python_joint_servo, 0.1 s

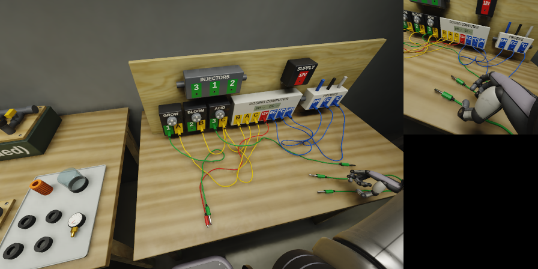R joints 122 71 -51 47 -115 89 97, 259 -589 52, 9 61 -79, 99 -15 0, 14, tips 14 20 91, 14 58 91, 5 37 62, -8 34 56. Torso joints 711. Base. Head -12 48. Camera 127 -20 603, 66 -14 -74, -21 -98 0
arm.servo_j([2.136, 1.239, -0.882, 0.816, -2.010, 1.553, 1.699])
arm.gripper.move(0.014)
arm.move_thumb(0.014, 0.020, 0.091)
arm.move_index(0.014, 0.058, 0.091)
arm.move_middle(0.005, 0.037, 0.062)
arm.move_ring(-0.008, 0.034, 0.056)
torso.move(0.711)
base.move(0.000, 0.000, 0.000)
head.move(-0.209, 0.836)

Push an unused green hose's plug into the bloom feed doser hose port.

arm.servo_j([2.139, 1.234, -0.888, 0.824, -2.007, 1.551, 1.695])
arm.move_thumb(0.015, 0.020, 0.091)
